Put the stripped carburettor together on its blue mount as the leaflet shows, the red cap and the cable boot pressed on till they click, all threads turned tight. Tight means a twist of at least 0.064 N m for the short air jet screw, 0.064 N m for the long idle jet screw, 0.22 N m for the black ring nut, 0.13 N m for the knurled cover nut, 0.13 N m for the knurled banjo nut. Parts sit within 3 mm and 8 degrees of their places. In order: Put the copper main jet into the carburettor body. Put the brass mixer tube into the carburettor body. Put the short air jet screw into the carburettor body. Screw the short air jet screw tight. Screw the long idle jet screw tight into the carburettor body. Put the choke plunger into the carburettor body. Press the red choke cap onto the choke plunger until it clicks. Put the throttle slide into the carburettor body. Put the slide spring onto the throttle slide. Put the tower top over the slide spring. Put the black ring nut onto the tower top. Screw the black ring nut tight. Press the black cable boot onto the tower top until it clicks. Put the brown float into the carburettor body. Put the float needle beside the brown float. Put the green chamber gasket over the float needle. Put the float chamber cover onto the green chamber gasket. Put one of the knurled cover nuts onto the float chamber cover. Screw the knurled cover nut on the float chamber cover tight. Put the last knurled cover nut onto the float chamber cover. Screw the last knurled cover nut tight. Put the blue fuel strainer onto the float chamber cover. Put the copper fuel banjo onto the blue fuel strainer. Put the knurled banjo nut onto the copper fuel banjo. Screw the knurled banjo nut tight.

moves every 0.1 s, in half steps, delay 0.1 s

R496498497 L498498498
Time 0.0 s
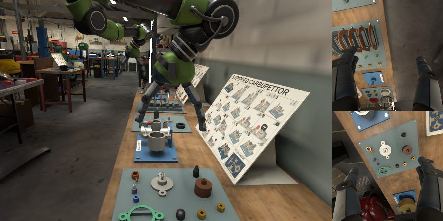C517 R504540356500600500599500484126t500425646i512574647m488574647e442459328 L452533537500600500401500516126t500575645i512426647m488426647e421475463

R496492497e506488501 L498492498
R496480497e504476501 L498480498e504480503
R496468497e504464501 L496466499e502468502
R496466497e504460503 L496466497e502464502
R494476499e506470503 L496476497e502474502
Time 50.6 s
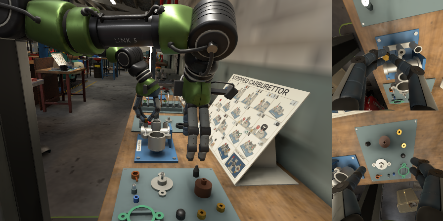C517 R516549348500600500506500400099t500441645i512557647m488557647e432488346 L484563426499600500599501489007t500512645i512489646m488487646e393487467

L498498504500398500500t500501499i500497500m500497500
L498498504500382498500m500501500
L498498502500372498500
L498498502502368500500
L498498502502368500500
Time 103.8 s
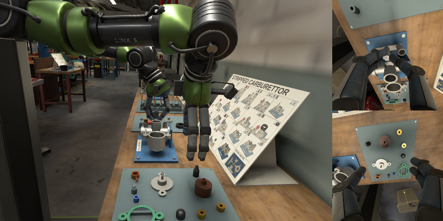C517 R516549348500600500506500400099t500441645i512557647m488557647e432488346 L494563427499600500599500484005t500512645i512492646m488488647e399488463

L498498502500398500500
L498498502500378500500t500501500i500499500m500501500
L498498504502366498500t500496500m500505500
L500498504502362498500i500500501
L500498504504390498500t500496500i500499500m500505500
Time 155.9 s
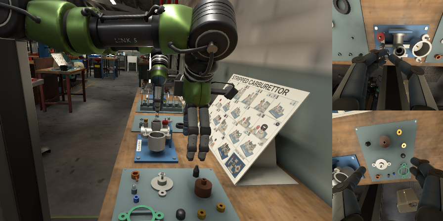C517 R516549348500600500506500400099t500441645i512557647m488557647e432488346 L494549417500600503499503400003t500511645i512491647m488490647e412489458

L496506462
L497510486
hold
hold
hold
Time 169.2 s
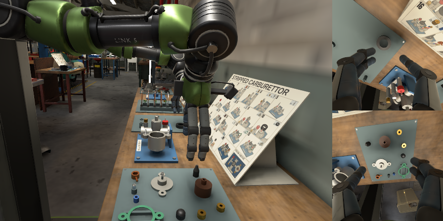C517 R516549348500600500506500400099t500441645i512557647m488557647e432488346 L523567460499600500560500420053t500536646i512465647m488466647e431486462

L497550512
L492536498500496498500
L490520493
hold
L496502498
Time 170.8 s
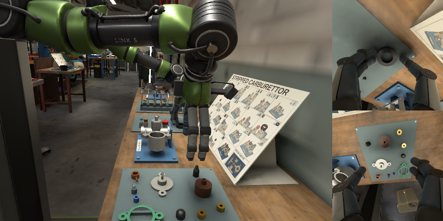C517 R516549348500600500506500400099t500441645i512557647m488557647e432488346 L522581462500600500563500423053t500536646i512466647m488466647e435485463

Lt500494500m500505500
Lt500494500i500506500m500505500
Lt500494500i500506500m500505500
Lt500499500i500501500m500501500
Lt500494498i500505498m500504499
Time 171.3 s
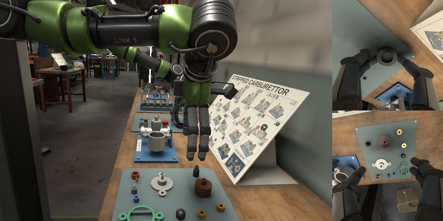C517 R516549348500600500506500400099t500441645i512557647m488557647e432488346 L522581462500600500563500423040t500529646i512472648m488472647e435485463

Lt500489496i500508497m500507498
L498498500t500485495i500511497m500510497
L498490500t500487496m500511497
L498482500i500512497
L498472500
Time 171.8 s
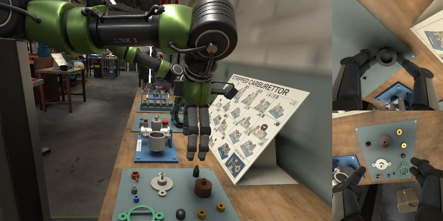C517 R516549348500600500506500400099t500441645i512557647m488557647e432488346 L522580462500600500563500423038t500527645i512472647m488472646e434485463

L500468500
L498476500
hold
hold
hold
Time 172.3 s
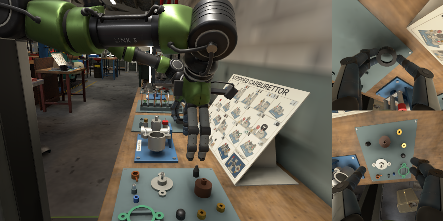C517 R516549348500600500506500400099t500441645i512557647m488557647e432488346 L522575461500600500563500423038t500527645i512472647m488472646e432486463

L496484496
L491466486500498500500
L478450463500494500500
L461442438502490500500
L447440411502488500500
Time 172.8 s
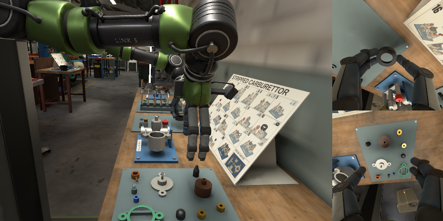C517 R516549348500600500506500400099t500441645i512557647m488557647e432488346 L519568456500600500566500425038t500527645i512472647m488472646e424488461

L437442393500486500500
L432444382500484502500
L430448380500482502500
L432450384500482500500
L434454388498484500500
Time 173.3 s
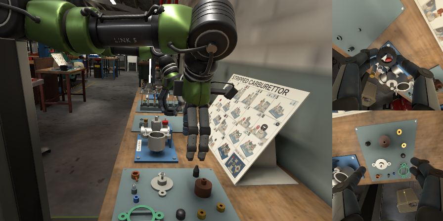C517 R516549348500600500506500400099t500441645i512557647m488557647e432488346 L504555430499600502575502434038t500527645i512472647m488472646e408489459

L441464403498486500500
L450476419498488502500
L467494448498492502500
L481504471
L493508490498498500500
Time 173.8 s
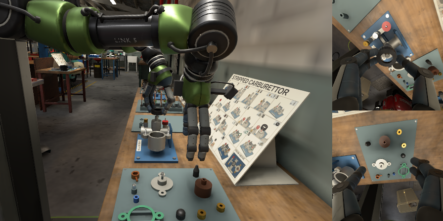C517 R516549348500600500506500400099t500441645i512557647m488557647e432487346 L495551413499600501580501440038t500527645i512472647m488472646e404489461

hold
hold
hold
L496502502
L496504502
L498510500
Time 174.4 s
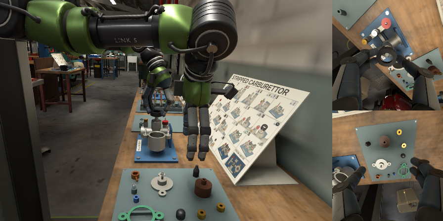C517 R516549348500600500506500400099t500441645i512557647m488557647e432488346 L495552413499600500580501440038t500527645i512472647m488472646e404489462

L498514500
L498518500
L498520502
L498520500
L498518500
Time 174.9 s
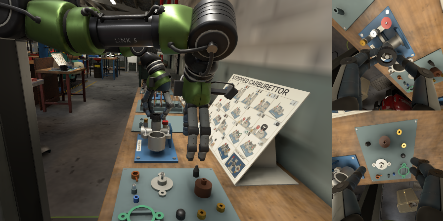C517 R516549348500600500506500400099t500441645i512557647m488557647e432488346 L495556413499600500580501440038t500527645i512472647m488472646e404489461

L498512500
hold
hold
hold
L498502502
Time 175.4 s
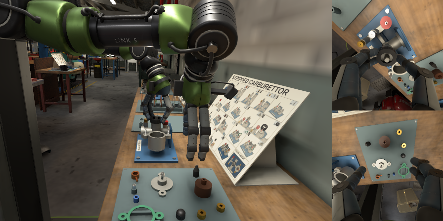C517 R516549348500600500506500400099t500441645i512557647m488557647e432488346 L495558413499600500580501440038t500527645i512472646m488472646e404489461

L496504502500506498500
L496504502500536500500
L496502500500572500500
L496500500498602500500
L496500500498618500500t500487497i500509498
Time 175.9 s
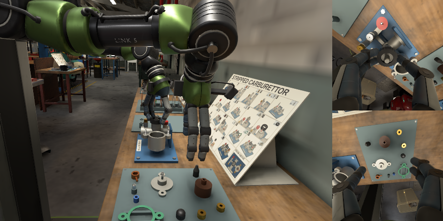C517 R516549348500600500506500400099t500441645i512557647m488557647e432487346 L494559413499600501561501420038t500528645i512474646m488473646e406489460

L496500500498628500500
L496500500498632500500
L496498500498634502500
L496498502500634502500
L496498502500632502500
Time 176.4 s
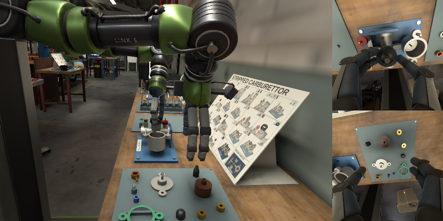C517 R516549348500600500506500400099t500441645i512557647m488557647e432488346 L494559413501600500464501407038t500528645i512473646m488473646e421488455

L496498502500632502500
L496498502500606502500t500493499i500505499m500505499
L496494502500562502500t500500499i500501500m500501500
L496494502500498502500t500502500i500499500m500499500
L498496500500436500500t500503500i500498500m500498500
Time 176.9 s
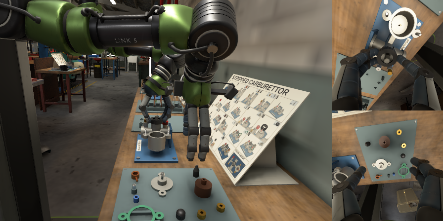C517 R516549348500600500506500400099t500441645i512557647m488557647e432488346 L494559413500600500409500459040t500529645i512472647m488471646e430486451

L498496500500392500500t500503500i500497500m500498500
L498496500500372500500
L498498500500366500500t500501500
L500498500498366500500t500501500i500499500m500499500
L500498500498364498500
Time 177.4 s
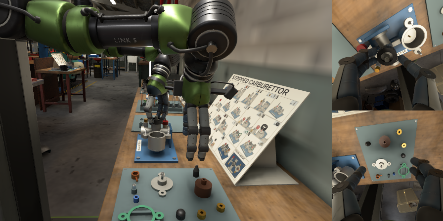C517 R516548348500600500506500400099t500441645i512557647m488557647e432488346 L494558413499600501471501404046t500532645i512469647m488469647e417489456

L500498500498364498500i500499500m500499500
L500498500498370496500t500496501i500505500m500505500
L500496500498380496500m500505500
L500496498498394496500t500501500i500505500m500505500
L500498498498430496500i500505500m500505500
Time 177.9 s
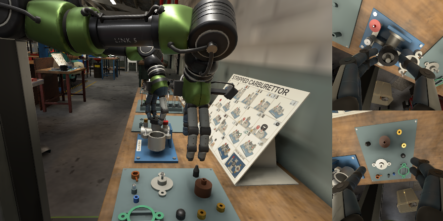C517 R516549348500600500506500400099t500441645i512557647m488557647e432488346 L494558413498600501565502424042t500532646i512473647m488473646e405489461

L502498498498466496500i500502500m500505500
L500500500t500496499i500502499m500502499
L500500498500504498500t500490498i500506498m500505498
L498500498500536500500t500486497i500509497m500509497
L498500498500572500500t500487497i500510497m500510497
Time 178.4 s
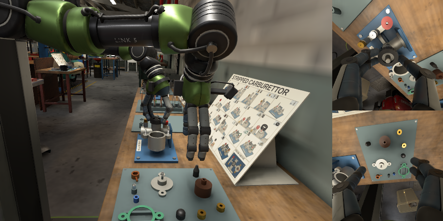C517 R516548348500600500506500400099t500441645i512557647m488557647e432487346 L494559413500600501578501438039t500530645i512474646m488474646e404489461

L498500500498600500500i500511497
L498500498498618500500m500510498
L498498498498628500500
L496498498498632500500
L496498498498634500500
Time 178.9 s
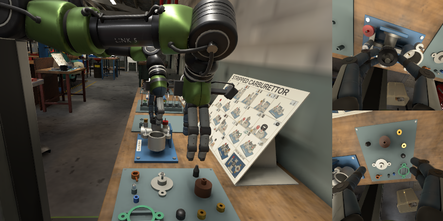C517 R516549348500600500506500400099t500441645i512557647m488557647e432488346 L494559413500600501506501400038t500529645i512474646m488474646e414489457

L496500498500634502500
L496500500500634502500
L496498500500632502500
L494498500500606502500
L494498500502562502500
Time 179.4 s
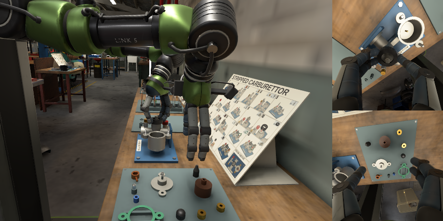C517 R516549348500600500506500400099t500441645i512557647m488557647e432488346 L494559413501600499417500444038t500529645i512474646m488474646e429486451

hold
Lt500490498m500512497
hold
hold
L496498500t500495499i500507499m500506499
L496496500500492500500t500500499i500501500m500501500
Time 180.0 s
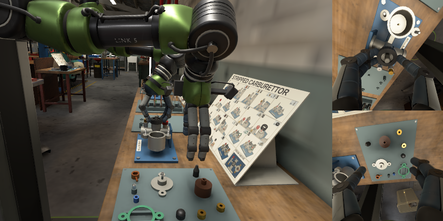C517 R516549348500600500506500400099t500441645i512557647m488557647e431488346 L494559413500600500408500460038t500528645i512473646m488473647e431486450

L498496500500454500500t500502500i500499500m500499500
L498498502502410498500t500503500i500498500m500498500
L498498502502378498500t500503500i500498499m500498499
L498500502500368500500
L498500502500364500500i500499500
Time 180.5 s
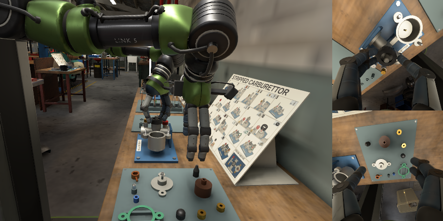C517 R516549348500600500506500400099t500441645i512557647m488557647e432488346 L494558412500600501442500418044t500531645i512470647m488469647e422488455

L500500502500364500500i500499500
L500498502500364498500i500499500m500499500
L502498502500366496500t500497501i500504500m500504500
L500498500500374496500t500496501i500505500
L500498500500384496500t500501500m500504500
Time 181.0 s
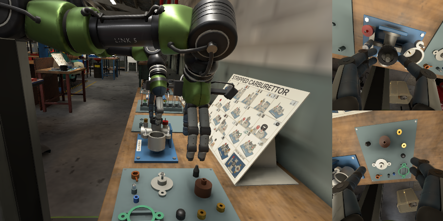C517 R516549348500600500506500400099t500441645i512557647m488557647e432488346 L494558413498600501542502409044t500531645i512470646m488470646e407489460

L502498500498410496500t500502500i500505500m500504500
L502498500498448494500i500499500m500504500
Lm500504500
L500500498t500497500i500503500m500502500
L500502500500520500500t500491498i500508498m500505498
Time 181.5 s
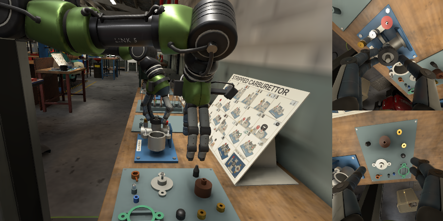C517 R516549348500600500506500400099t500441645i512557647m488557647e432487346 L494558413500600500580500440043t500533645i512472647m488474647e404489462

L498502500500556500500t500487497i500511498m500509498
L500500500500588500500t500488497m500510498
L498500500500610500500t500488497i500511497m500510498
L498500498498624500500
L498498498498630500500
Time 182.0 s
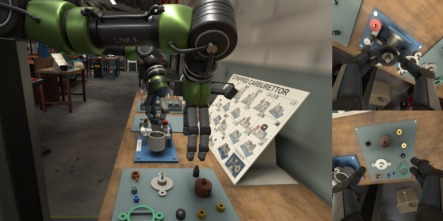C517 R516549348500600500506500400099t500441645i512557647m488557647e432487346 L494559413499600501536501407038t500530645i512474646m488475646e409489459

L498498498498632500500
L498498498498634500500
L498498500500634502500
L498498500500632502500
L496498500500624502500t500492498i500509498m500508498
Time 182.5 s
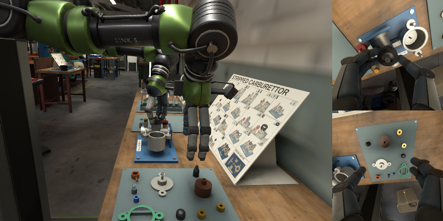C517 R516549348500600500506500400099t500441645i512557647m488557647e432488346 L494559413501600500437501422038t500529645i512474646m488474646e425487453

L496496498500586502500t500497499i500503499m500503499
L496496498502536502500t500501500i500499500m500499500
L496496500502466500500t500503500i500498500m500499500
L498496500502412500500t500504500i500498500m500498500
L498498502502380500500t500502500
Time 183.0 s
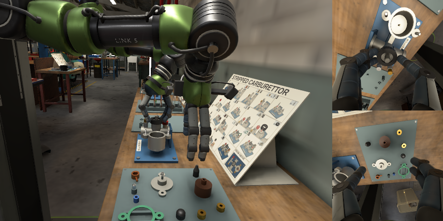C517 R516549348500600500506500400099t500441645i512557647m488557647e432488346 L494558413500600500416500446043t500531645i512471647m488471647e428487452

L498500502500368500500t500499500
L498500502500366500500t500499500
L500500502500364498500
L500498502500364498500i500498500m500499500
L500498502500366498500t500497501i500504500m500504500
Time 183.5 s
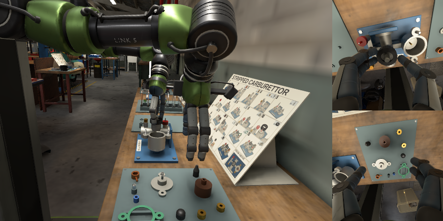C517 R516549348500600500506500400099t500441645i512557647m488557647e432488346 L494558413499600501502501400044t500532645i512470647m488470647e412489458

L498500500500374496500i500505500m500505500
L500502500500384496500t500501501i500505500m500505500
L500500500498410496500t500502500i500505500m500505500
L502500500498448496500i500500499m500505500
Lt500494499i500502499m500503499
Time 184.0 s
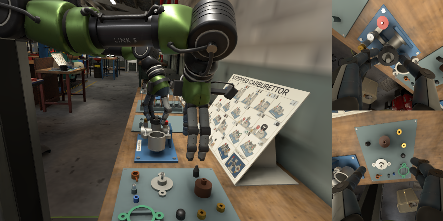C517 R516549348500600500506500400099t500441645i512557647m488557647e432487346 L494559413498600500578501437042t500533646i512474647m488474647e404489461

Lt500488498i500507498m500507498
L500498498t500485496i500511497m500511496
Lm500512497
L498498500500520498500t500488497i500512498m500513497
L498498502500556500500i500512497
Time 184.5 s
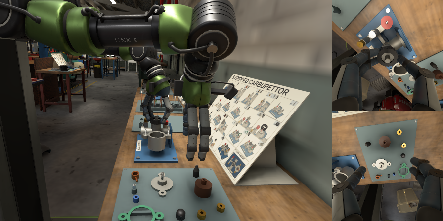C517 R516549348500600500506500400099t500441645i512557647m488557647e432488346 L494559413499600500580501440038t500529645i512474646m488474647e404489461

L498498500500588500500
L498500500498610500500
L498498498498624500500
L498498498498632500500
L498498498498634500500
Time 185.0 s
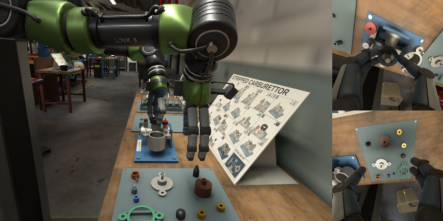C517 R516549348500600500506500400099t500441645i512557647m488557647e432488346 L494559413500600501516501401038t500530645i512474646m488475647e412489458

L498498498498632500500
L496498498500632502500
L496498498500632502500
L496498500500626502500t500491498i500508498m500509498
L496496500500586502500t500497499i500503499m500503499
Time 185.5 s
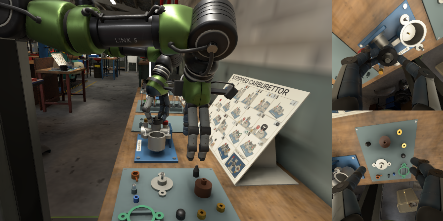C517 R516549348500600500506500400099t500441645i512557647m488557647e432488346 L494559413501600500423500436038t500529645i512474646m488474647e428487452

L494494500502536502500t500501500i500499500m500499500
L496496500502466500500t500503500i500499500m500499500
L498496500502412500500t500504500i500498500m500498500
L498498500502378500500
L498500502500368500500t500501500i500498500
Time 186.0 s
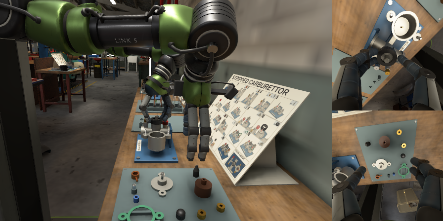C517 R516549348500600500506500400099t500441645i512557647m488557647e431488346 L494558412500600500427500432045t500532645i512471647m488470647e425487453

L498500502500366500500
L498500504500364500500
L500500502500364498500
L500500502500366498500t500497500i500504500m500506499
L500498500500374496500t500496501i500505500
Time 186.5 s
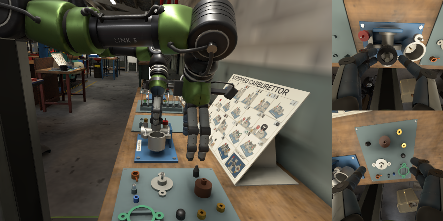C517 R516549348500600500506500400099t500441645i512557647m488557647e432488346 L494559413499600501522501403046t500533645i512469647m488470647e409489459

L500498500500384496500t500496501i500505500m500506500
L500498500498410496500t500501500i500505500m500501500
L500498500498450496500t500497499i500502499m500502499
L500500500t500491497i500505498m500506498
L500502498500496498500t500486496i500508497m500511497
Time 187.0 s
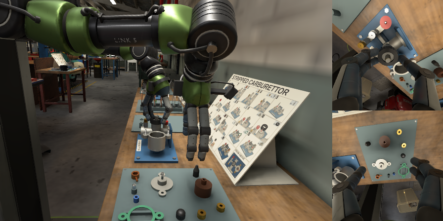C517 R516549348500600500506500400099t500441645i512557647m488557647e432487346 L494558413499600500580500440040t500531645i512474647m488473647e404489461

L498502500500518500500i500510498m500512497
L498500500502554500500i500510498
L498500500500588500500
L498500500500612500500
L498500500498624500500
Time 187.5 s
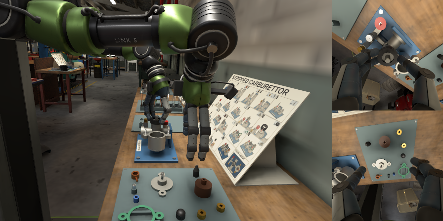C517 R516549348500600500506500400099t500441645i512557647m488557647e432487346 L494559413499600501553501415038t500529645i512474646m488474646e407489460

L498500500498630500500
L496500498498632500500
L496500498498634500500
L496500500498634502500
L496500500500632502500
